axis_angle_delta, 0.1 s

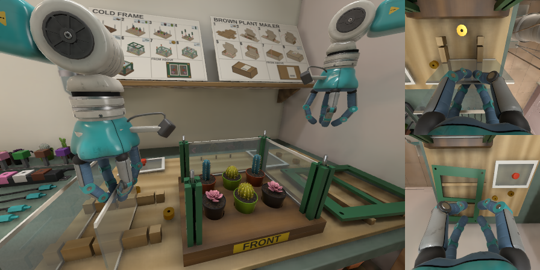R 442 -423 1040, 0 0 -100, 68 -73 0, 29, tips 0 -21 123, 21 0 123, 0 21 123, -21 0 123. L 386 74 951, 0 0 -100, -73 -68 0, 7, tips 0 9 124, 11 0 123, 0 -11 124, -11 0 124. Base. Camera 167 -21 1110, 93 -22 -29, -23 -97 0

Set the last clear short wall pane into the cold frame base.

right thumb: 0.0 0.0 0.0; index: 0.0 0.0 0.0; middle: 0.0 0.1 0.0; ring: 0.0 0.0 0.0
left position: 0.0 0.0 0.0; rotation: -0.25 -0.11 0.96 0.1; gripper: 0.0; thumb: 0.0 -0.7 -0.3; index: -0.9 0.0 -0.4; middle: 0.0 1.0 -0.4; ring: 1.2 0.0 -0.5
base: 0.0 0.0 0.0
